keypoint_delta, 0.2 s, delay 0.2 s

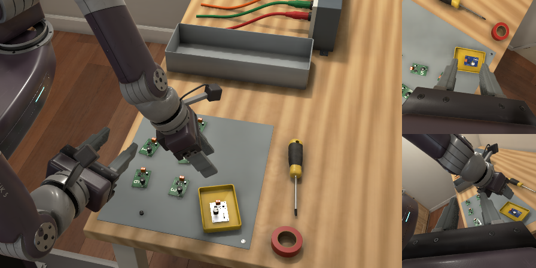R -154 602 555, 40 22 89, 86 25 -45, 44. L -7 739 637, 46 89 1, 10 -5 -99, 44. Camera 890, -2 72 69, 100 2 0

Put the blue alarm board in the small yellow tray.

done
